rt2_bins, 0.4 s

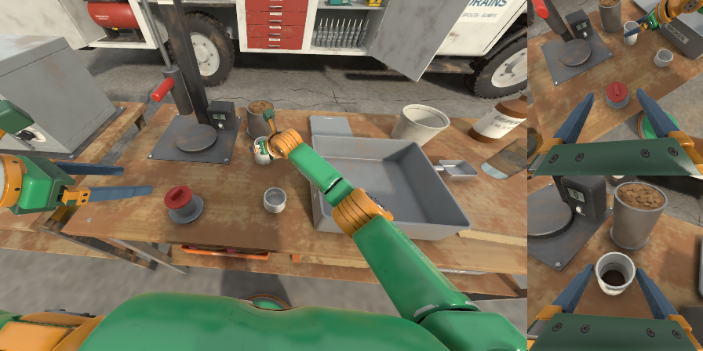R 590 45 67, 68 29 -67, 40 -92 1, 80. L 310 287 215, 59 -28 -76, -44 -90 -1, 80. Camera 128 9 492, 61 5 -79, 8 -100 0

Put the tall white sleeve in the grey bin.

0 131 129 123 128 128 128 0 128 128 128 128 128 128 0
